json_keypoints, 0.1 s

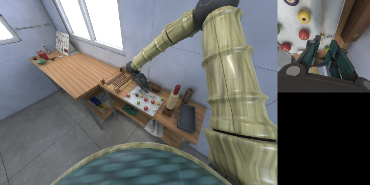R 686 -138 95, -19 -53 -83, 56 -75 35, 26. Head -6 46. Camera 131 -9 641, 69 -7 -72, -10 -99 0
{"arm": {"points": [709.5, -75.0, 194.5, 673.5, -121.1, 87.2, 699.1, -155.8, 103.4]}, "head": [-0.100, 0.800]}

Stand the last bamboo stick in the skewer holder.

{"arm": {"points": [714.3, -75.8, 183.6, 668.7, -128.5, 83.3, 699.1, -160.3, 96.7]}}
